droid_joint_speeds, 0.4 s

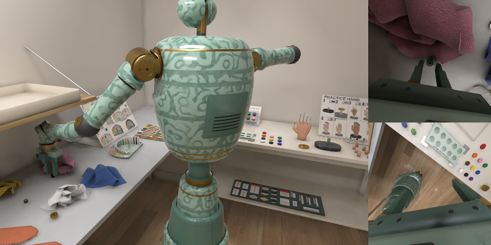R joints 13 95 -23 121 115 -91 57, 319 -439 292, 0 0 -100, 0 -100 0, 110. L joints 15 38 10 55 63 -93 -47, 354 588 28, 1 1 -100, -72 -69 -2, 30. Torso joints 446. Base. Camera -871 557 654, 83 -45 -32, -47 -88 2

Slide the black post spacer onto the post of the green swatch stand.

[0.00, 0.00, 0.00, 0.00, 0.00, 0.00, 0.00, 0.00, 0.04, -0.01, -0.03, -0.10, -0.04, 0.09, -0.07, 0.73, 0.000, 0.000, 0.000, 0.000]
